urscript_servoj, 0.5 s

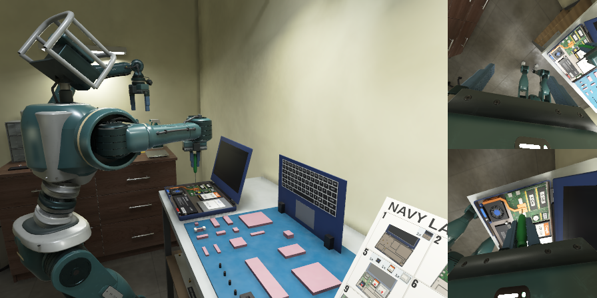R joints 90 13 -91 65 -90 89 -6, 555 -50 140, 0 0 -100, 85 -52 0, 17. L joints 142 37 -123 79 -52 99 -146, 472 250 406, 0 0 -100, 0 -100 0, 110. Torso joints 401. Base. Camera -335 -930 490, 77 60 -21, 62 -79 -1
servoj([1.5651, 0.2193, -1.5888, 1.1379, -1.5659, 1.5494, -0.1022]) # right
rq_move(217) # right
servoj([2.4746, 0.6385, -2.1554, 1.3870, -0.9022, 1.7347, -2.5494]) # left
rq_move(0) # left
set_torso([0.401])
set_base([0.000, 0.000, 0.0000])

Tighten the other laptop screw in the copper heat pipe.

servoj([1.5627, 0.2604, -1.5846, 1.1906, -1.5705, 1.5516, -1.1314]) # right
rq_move(254) # right
set_base([0.000, 0.000, -0.0001])
